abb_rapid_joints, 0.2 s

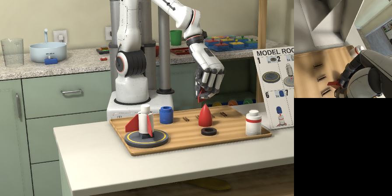R joints -36 -4 118 -13 45 -28, 453 290 100, -1 -24 -97, 64 75 -19, 0, tips 22 46 178, 29 66 171, 7 68 170, -14 57 94, -30 55 84. Torso joints 368. Base. Camera 2207 110 602, -96 -2 -28, -1 100 -3
MoveAbsJ [-35.9,-4.2,118.2,-12.6,45.4,-28.5], vmax, fine, tool0;
g_MoveTo 0.0;
Set_thumb [21.8,46.2,178.3];
Set_index [28.8,65.8,171.0];
Set_middle [7.0,68.0,170.0];
Set_ring [-14.3,57.0,93.7];
Set_little [-30.3,55.1,84.4];
Set_torso [367.9];
Set_base [0.0,0.0,0.0];

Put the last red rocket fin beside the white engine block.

MoveAbsJ [-36.0,-4.2,116.9,-25.5,49.5,-5.8], vmax, fine, tool0;
Set_thumb [23.4,52.9,177.0];
Set_index [28.5,60.8,168.3];
Set_middle [7.0,66.1,168.8];
Set_ring [-14.4,56.9,93.7];
Set_little [-30.5,55.1,84.5];
Set_base [-0.1,0.2,0.0];
